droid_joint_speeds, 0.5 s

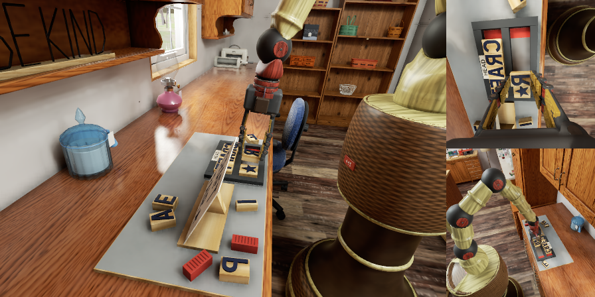R joints -4 17 34 106 -6 18 -67, 523 25 74, 8 -3 -100, -97 24 -9, 49. Torso joints 228. Camera 656 652 396, -7 -89 -45, -100 6 4

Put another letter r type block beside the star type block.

[-0.01, 0.05, 0.03, -0.02, -0.02, -0.05, 0.03, 0.71, 0.000]
